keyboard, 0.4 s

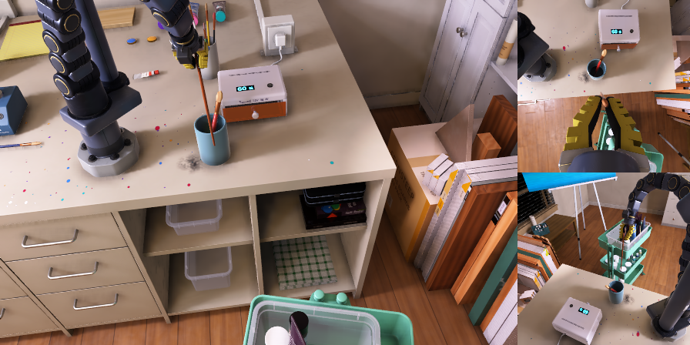R -150 462 746, 5 88 48, 100 -3 -5, 2. Camera 1611, -4 73 68, 100 5 0

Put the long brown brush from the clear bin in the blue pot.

> a35 f2 w38 i9 q3 l1 x2
